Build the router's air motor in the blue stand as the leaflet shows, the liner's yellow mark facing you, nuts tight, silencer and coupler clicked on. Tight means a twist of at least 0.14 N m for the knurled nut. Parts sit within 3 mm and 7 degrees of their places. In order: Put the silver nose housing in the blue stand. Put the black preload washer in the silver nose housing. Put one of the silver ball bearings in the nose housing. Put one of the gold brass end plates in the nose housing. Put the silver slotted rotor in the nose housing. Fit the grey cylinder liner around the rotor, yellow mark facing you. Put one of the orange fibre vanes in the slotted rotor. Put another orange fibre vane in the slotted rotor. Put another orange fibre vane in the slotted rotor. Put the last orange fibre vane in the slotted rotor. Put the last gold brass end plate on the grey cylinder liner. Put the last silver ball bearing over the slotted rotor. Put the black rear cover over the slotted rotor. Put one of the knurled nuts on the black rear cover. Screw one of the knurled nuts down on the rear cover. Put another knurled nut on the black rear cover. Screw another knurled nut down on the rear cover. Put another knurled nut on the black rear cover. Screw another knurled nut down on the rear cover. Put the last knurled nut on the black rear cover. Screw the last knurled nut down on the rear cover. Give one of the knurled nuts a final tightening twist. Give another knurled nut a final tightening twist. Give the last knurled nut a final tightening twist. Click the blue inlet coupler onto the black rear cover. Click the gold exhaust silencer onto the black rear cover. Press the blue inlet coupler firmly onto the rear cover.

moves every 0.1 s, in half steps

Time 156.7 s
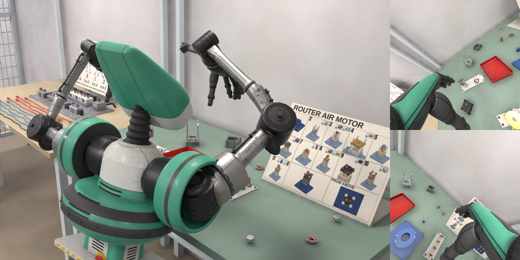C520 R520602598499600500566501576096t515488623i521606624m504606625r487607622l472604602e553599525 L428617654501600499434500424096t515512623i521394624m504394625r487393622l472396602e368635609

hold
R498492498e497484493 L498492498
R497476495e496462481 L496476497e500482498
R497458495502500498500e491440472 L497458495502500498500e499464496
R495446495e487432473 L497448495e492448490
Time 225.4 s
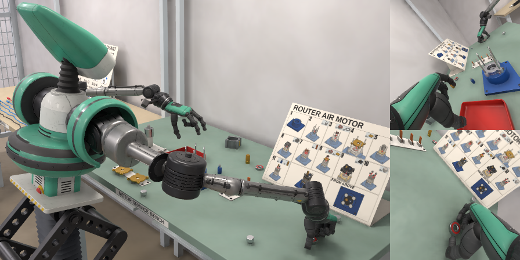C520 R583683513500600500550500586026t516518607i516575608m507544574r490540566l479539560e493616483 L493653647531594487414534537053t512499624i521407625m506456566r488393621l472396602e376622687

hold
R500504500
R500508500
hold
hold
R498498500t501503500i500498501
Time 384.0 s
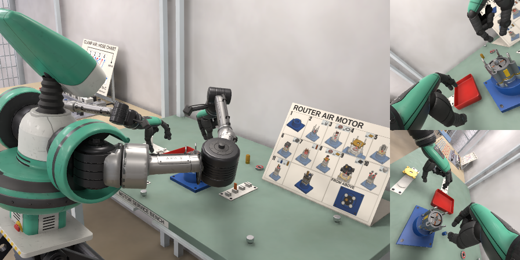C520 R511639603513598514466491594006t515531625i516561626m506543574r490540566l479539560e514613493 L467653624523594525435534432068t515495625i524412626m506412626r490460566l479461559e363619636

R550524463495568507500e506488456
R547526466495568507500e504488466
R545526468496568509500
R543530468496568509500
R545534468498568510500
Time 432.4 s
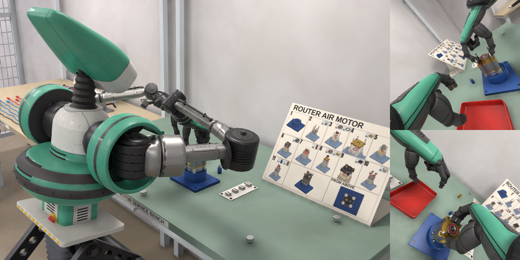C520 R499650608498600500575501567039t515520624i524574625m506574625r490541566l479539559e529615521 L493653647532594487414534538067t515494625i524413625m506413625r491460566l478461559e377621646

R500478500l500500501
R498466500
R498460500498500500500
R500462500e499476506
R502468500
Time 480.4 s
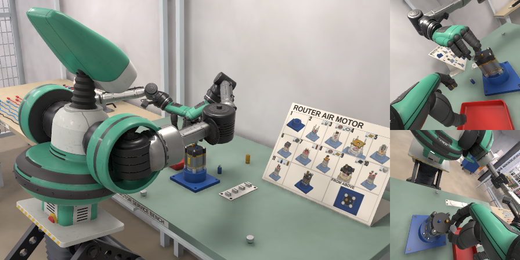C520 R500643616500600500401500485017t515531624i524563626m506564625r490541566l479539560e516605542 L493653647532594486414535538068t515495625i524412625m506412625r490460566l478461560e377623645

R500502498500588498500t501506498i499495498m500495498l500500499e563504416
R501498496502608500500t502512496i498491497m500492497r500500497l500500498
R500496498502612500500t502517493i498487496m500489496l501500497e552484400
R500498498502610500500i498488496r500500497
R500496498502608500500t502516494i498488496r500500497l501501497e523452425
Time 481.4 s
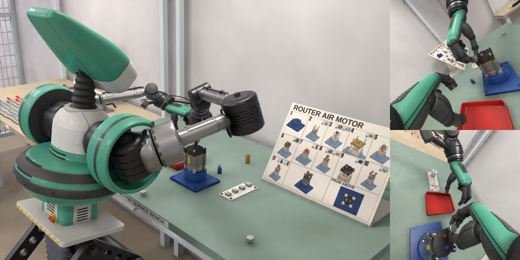C520 R500644616500600499511501599013t515533623i524561625m507562625r490541559l479539553e528586512 L493653647532594486414535538068t515495625i524412625m506412625r490460566l478461560e377623645

R500496500500598498500
R502496500500608498500e455456563
R500498502500612498500m499492497r500501499l500501499
R500498502500612498500e439478586
R498498502500612498500
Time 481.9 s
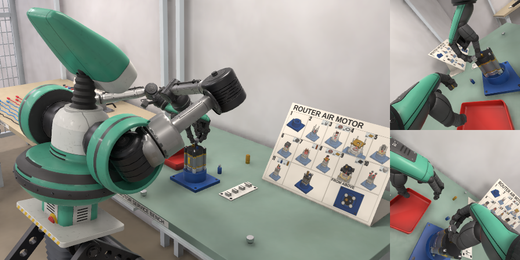C520 R499644616499600500589501546013t515533624i524561625m506561625r490542557l478541552e516576529 L493653647532594486414535538068t515495625i524412625m506412625r490460566l478461560e377623645

R498498502500612498500
R498498502500612498500e440524580
R496498501500606500500e454546571
R496498499498568500500e477548546
R498498500498526502500
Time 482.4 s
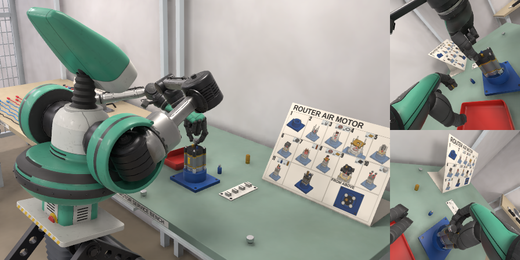C520 R499644616500600500590500457013t515533624i524561625m506561625r490542556l478541551e504584548 L493653647532594486414535538068t515495625i524412625m506412625r490460566l478461560e377623645

R498498498t502515495i498491497m500494497r499501499l500501499
Rt502512497i499493498m500495498
Rt502510497i499494498m500496498
Rt501504499i500498499m500498499r501500500l500499500
R498496500t500499500i499500500m499500500r501499501l500499501e504508499
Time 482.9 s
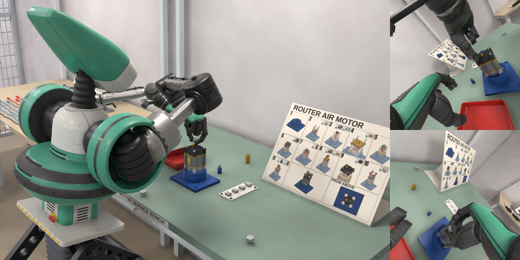C520 R499644616500600500589500455014t515532624i524562625m506562625r490543556l478542551e504585548 L493653647532594486414535538068t515495625i524412625m506412625r490460566l478461560e377623645

Ri500501500m500501500e504508499
R498496500500496500500t500498500i499501500m500502500
R500492498500458500500t500498500i500502500m500502500e517474473
R502490498500414500500t500495500i500505500m500505500r500500501l501500501e541464445
R503490496500394502500t500495500i500506500r500499502e555468427
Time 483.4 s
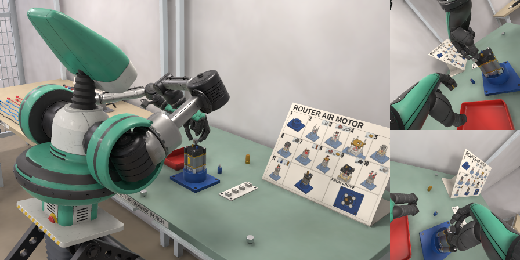C520 R499642616500600500600500496023t515528624i524566626m505566625r491542557l478541552e508581542 L493653647532594486414535538068t515495625i524412625m506412625r490460566l478461560e377623645

R503494496500390502500i500504500m501504500r500499506l501498505e560484422
R503498496500390502500r499500504l500499504
R500500498500390502500r499499503e559512414
R500502498500388502500r500500502l500500502
R502500500500390502500r500500502
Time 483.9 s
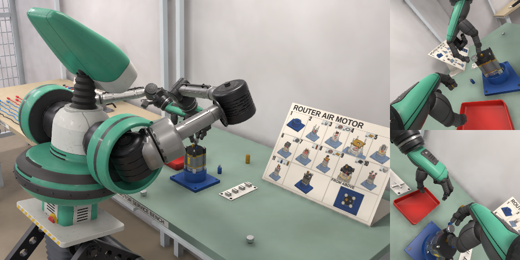C520 R500642616500600499553501585028t515526624i524569626m506569625r490541563l478540557e524582520 L493653647532594486414535538068t515495625i524412625m506412625r490460566l478461560e377623645

R502498500502396502500r500500502e537536436
R500500498501404504500r500500502l500500502
R500498500501408504500t500499501r500500502
R502500502500408502500r500500502
R504500503500406502500l501500501
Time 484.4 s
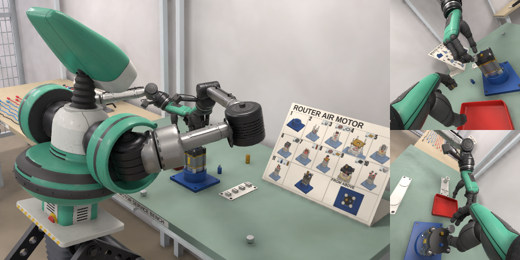C520 R500641616502600500466501594029t514525625i524569626m506569625r490541566l478540559e531594512 L493653647532594487414535538068t515495625i524412625m506412625r490460566l478461560e377623645

R502502500499400504500t501500500
R502502500499396504500
R500502502497392504500
R498504502498390502500
R498506502498388502500
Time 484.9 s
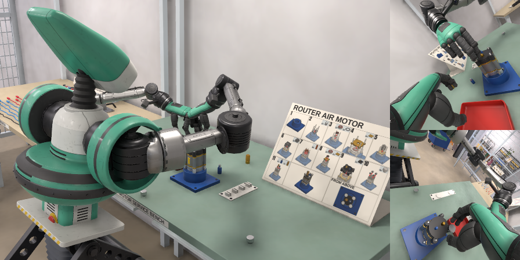C520 R501642616501600501402500522029t515525625i524569626m506569625r490541566l479539560e525606529 L493653647532594487414534538068t515495625i524412625m506412625r490460566l478461560e377623645

R498506502498396502500e430494600
R496504499498434502500
hold
hold
hold
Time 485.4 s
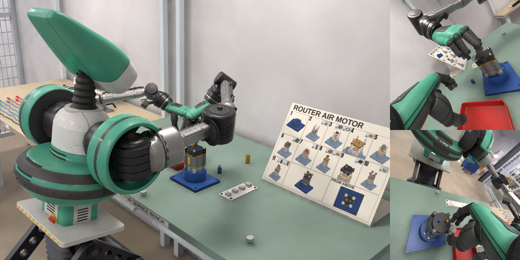C520 R500643616500600500402500483029t515525625i524569626m506569625r490541566l479539560e516605543 L493653647532594487414535538068t515495625i524412625m506412625r490460566l478461560e377623645

R500502500t500504500i500496500m500497500
Rt500506500i500494500m500495500
R500502500i500494500m500495500
Rt500505500i500494500m500494500
Rt500505500m500495500
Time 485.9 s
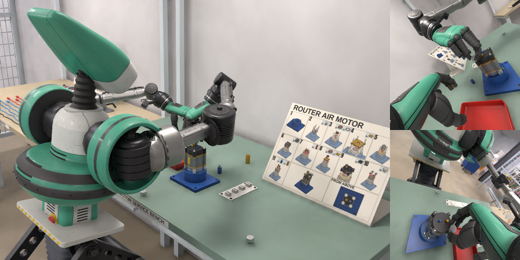C520 R500644616500600500402500483017t515531625i524562626m506563626r490541566l479539560e515605543 L493653647532594486414535538068t515495625i524412625m506412625r490460566l478461560e377623645

R500500500500508500500t500504499i499497499m500498499r500500499
R500502500500546500500t501511496i499494497m500495497r500500497l500500498
R502502498500588498500t501516494i498492497m499493496e563506416
R503500496502608498500t501513496i499493498m499495498r500500497l501500497
R500498498502612500500t502516494i498491497m499493497r500500497e552488400
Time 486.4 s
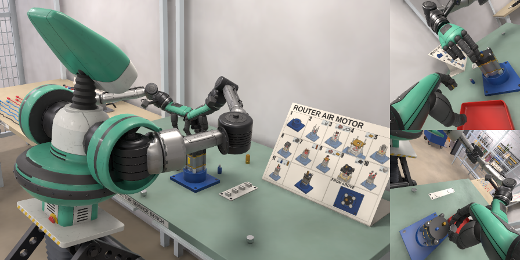C520 R500644616501600499411501546013t515534624i524562625m506563625r490541563l479540557e526606528 L493653647532594486414535538068t515495625i524412625m506412625r490460566l478461560e377623645

R500498500502608500500i498490497m500492497l501501498
R500498500502604498500t502517494i498488496m500491496r500500497l500500498
R500498500502600498500l500500498e513452443
R500498500502594500500
R500498500502592500500i498489497m500492497r500501497l500501498
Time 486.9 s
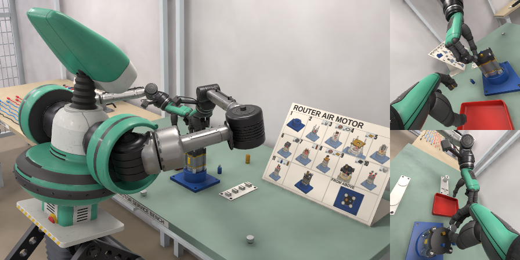C520 R500644616500600499485501599013t515534624i525561625m506562625r490540560l479540554e531596512 L493653647532594486414535538068t515495625i524412625m506412625r490460566l478461560e377623645

R500498500502594498500
R500498500500596498500e484472528 Le500498500
R502498500500602498500r499501498l500501498
R502498500500608498500
R500500502500610498500e454470579
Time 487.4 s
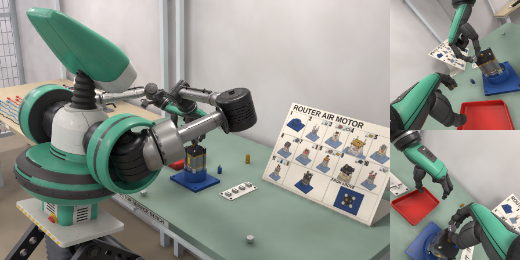C520 R500644616499600500572501570013t515533624i525560626m506561625r490542556l478542551e526588521 L493653647532594486414535538068t515495625i524412625m506412625r490460566l478461560e377623645

R500500502500612498500e441468586
R500500502500612498500t502517494i497491496m499493497r500501500
R498500502500612498500e435500583
R498500502500612500500t503516495i498492497m500494498
R498500500498604500500t503518494i498491497m500493497
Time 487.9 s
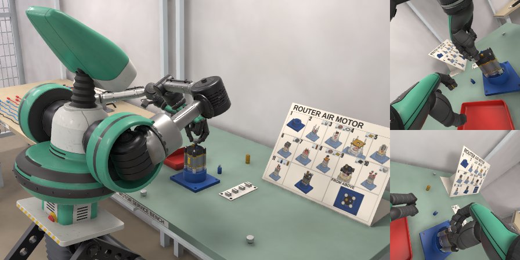C520 R499644616500600501596500472013t514533624i524560625m506561625r490543556l478542551e510585543 L493653647532594486414535538068t515495625i524412625m506412625r490460566l478461560e377622645

R496500499498564500500
hold
Rt503515495m500494497
R498500498500500500500t502512496i498492497m500495498
Rt502513496
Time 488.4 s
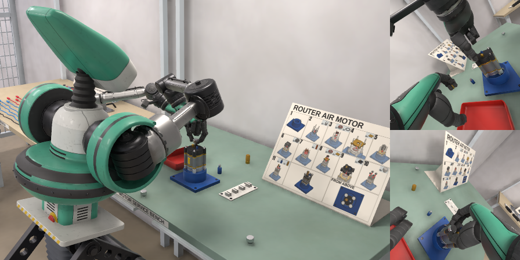C520 R499644616501600500589500455013t515533624i524561625m506562625r490543556l478542551e505588548 L493653647532594486414535538068t515495625i524412625m506412625r490460566l478461560e377622645

Rt502515495i498490497m500494498
Rt502512496i499492498m500495498
R498498498t500504499i500497499m500498499
Rt500499500i500501500m500501500
R498496500t500498500
R498496500500492502500t500498500i499502500m500502500
R500492500500454502500t500498500i499502500m500502500e518470471
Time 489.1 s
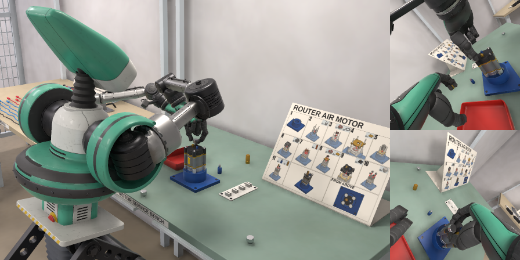C520 R499644616499600500592500461018t515531624i524564626m506564625r490543556l478542551e506588548 L493653647532594486414535538068t515495625i524412625m506412625r490460566l478461560e377622645

R502488498500412500500t500495500i500505499m500505499r500499501l500499501e539456444
R505492497500394500500t500495500i500505499m500506499r500498504e557472427
R505492497500390502500t500496500i500503500m500504500r500499503l501498505e567496419
R503498496500390502500r500499507l501499503e565508415
R502500498500390502500m500499501l501498504
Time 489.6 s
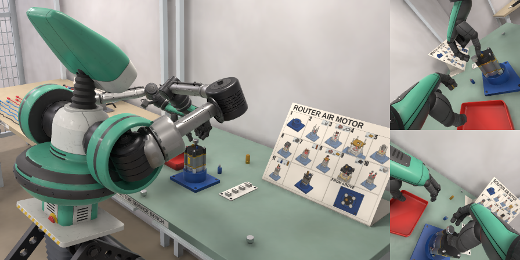C520 R500642616500600499582500557028t515526624i524569625m506570625r490541562l479540555e520583529 L493652647532594487414535538068t515495625i524412625m506412625r490460566l478461560e377623645

R500500498500390502500t500499500l500499504
R500502498499390504500r500500502l500500504e544536421
R502500500499396504500r500500502
R502498500502404502500
R502500500502408502500
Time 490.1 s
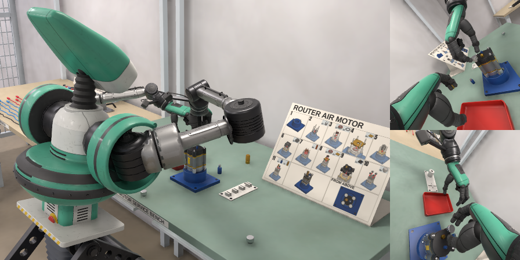C520 R500641615501600499498501600028t515525624i524569626m506569625r490540566l478539559e530592512 L493653647532594486414535538068t515495625i524412625m506412625r490460566l478461560e377623645

R502502500499408504500
R504502503499406504500e502542519
R502502502499404504500
R502500502499400504500e483536558
R500502502500394502500
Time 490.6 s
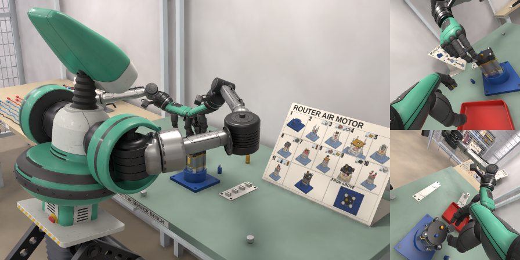C520 R501641616501600500420500559028t515525624i524569626m506569625r490540566l478539559e530603519 L493652647532594487414535538068t515495625i524412625m506412625r490460566l478461560e377623645

R500504502500390502500
R498508500498390502500
R498506502496396501500e428496600
R498506500496434501500
hold
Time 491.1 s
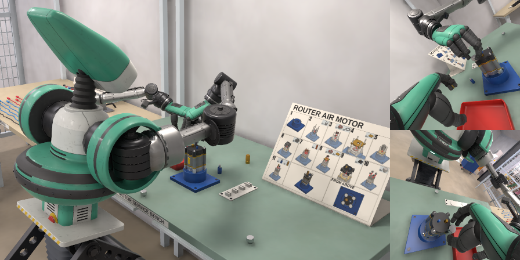C520 R500643616499600500401499483028t515525624i524569626m506569625r490540566l478539559e516605542 L493653647532594486414535537068t515495625i524412625m506412625r490460566l478461560e377623645

hold
hold
R500502500t500501501i500497500m500497500
R500504502t500507501i500494500m500495500
Rt500509500m500495500
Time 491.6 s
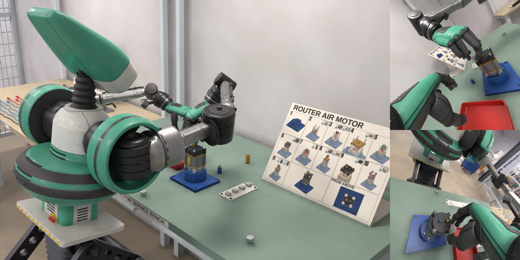C520 R500644616500600500401500483021t515528625i524565626m506565626r490540566l478539559e515605543 L493653647532594486414535538068t515495625i524412625m506412625r490460566l478461560e377623645

Rt500506500i500494500m500495500
Rt500501500i500499500m500499500
R500500498500506500500t500507497i499496498m500497498r500500499l501500499
R500500498500546498500t501515495i499493497m500494497r500500497l501500497
R500500498500588498500t502520493i499491497m500491496e564502413
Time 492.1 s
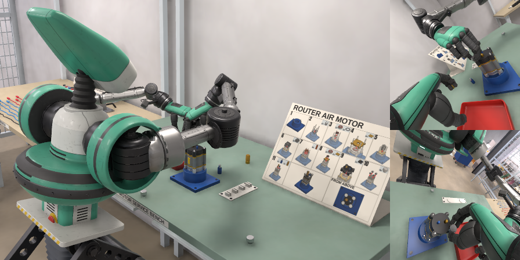C520 R500644616501600499400501507014t515533624i524562625m506562625r490540564l479539558e519606539 L493653647532594486414535538068t515495625i524412625m506412625r490460566l478461560e377623645

R500498498502608500500t502518494m500492497r500500497
R500498498502612500500i498491497r500500497l501500498
R498498498502608500500t503517494i498490497l501501498e537472412
R498498500502604498500r500500497l500500498
R500498500502598498500r500500497l500500498
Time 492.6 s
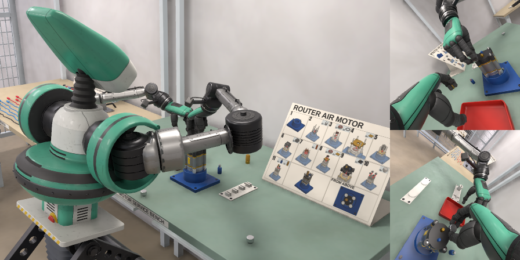C520 R500644616501600499452501588013t515534624i524562625m506562625r490540560l479540554e531601515 L493653647532594486414535538068t515495625i524412625m506412625r490460566l478461560e377622645

R500498500502592500500
R500498500502590500500r500501497l500501498e492442486
R500498500502592498500
R500498500500594498500e486476528
R500498500500600498500r500501499l500501499
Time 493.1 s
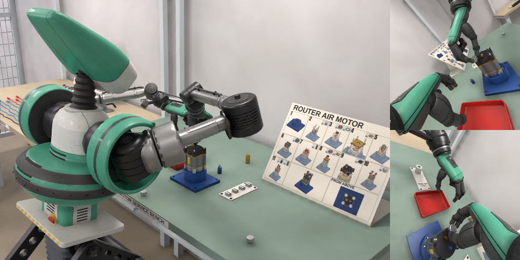C520 R500644615500600499536501593013t515534624i524562625m507562625r490541557l478541552e529589514 L493653647532594486414535537068t515495625i524412625m506412625r490460566l478461560e377623645

R502498502500608498500
R502498502500612498500e454472581
R500498502500612498500r499501499
R498500502500612498500e436484587
R498500502500612498500e431490584
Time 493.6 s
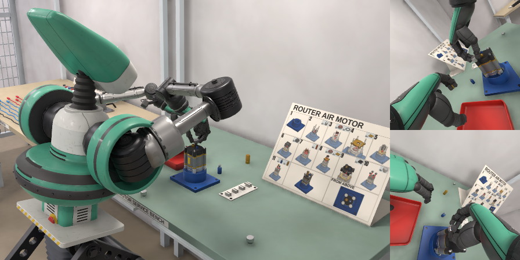C520 R499644616500600501599500516013t515533624i524561625m506562625r490542556l478541551e517584534 L493653647532594486414535538068t515495625i524412625m506412625r490460566l478461560e377623645

R500498502500612498500
R498500502500606500500e448540569 Le500496500
R498500500498568500500
R498500500498526502500
hold
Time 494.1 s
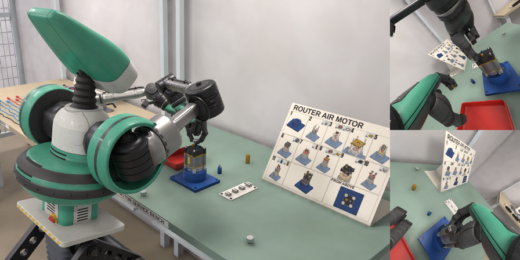C520 R499644616500600500589500455013t515534624i524561625m506562625r490542556l478541551e506589548 L493653647532594486414535538068t515495625i524412625m506412625r490460566l478461560e377622645

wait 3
R498498498500500500500t502510497i499495498m500496498
Rt500501500i500499500m500499500
R498496500t500499500i500501500m500501500
R498494500500492500500t500498500i500501500m500501500
R500492500500454500500t500498500i500502500m500502500e510452469
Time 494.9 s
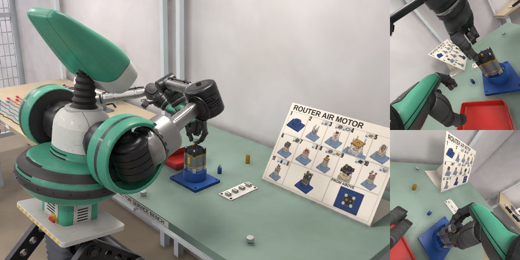C520 R499644616500600500590500457017t515532624i524564626m507564625r490542556l478541551e506589548 L493653647532594486414535538068t515495625i524412625m506412625r490460566l478461560e377622645

R502490498500412502500t500497500i500502500m500502500e529434443
R505490495500394502500t500494500i499505500m500505500r500498502l500499502e555464425
R503494496500390502500i499504500r500498506l500499503e564492421
R502500498500390502500t500496500m500503500l501497504
R504498499500388502500l501499505
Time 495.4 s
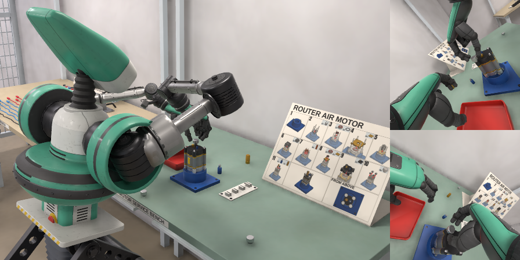C520 R499642616500600499588501548028t515526624i524569626m507569625r490540561l478540554e519581529 L493653647532594486414535538068t515495625i524412625m506412625r490460566l478461560e377622645

R502500498500388502500r500500502e555528415
R500498498502390502500r500500502l500501503
R500498498502398502500r500500502l500500502e534538439
R502500500502404502500r500500502
R502500500499408504500r500500502
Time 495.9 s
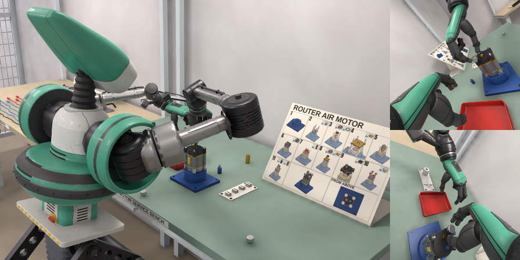C520 R500642615501600499507501600029t515525624i523569626m507569625r490540564l478539559e530590512 L493653647532594487414535538068t515495625i524412625m506412625r490460566l478461560e377622645

R504500501499408504500l501500501
R504500501501406504500e505546517
R502500502500404502500r500500501
R502500502500400502500
R500502502497394504500e470532580
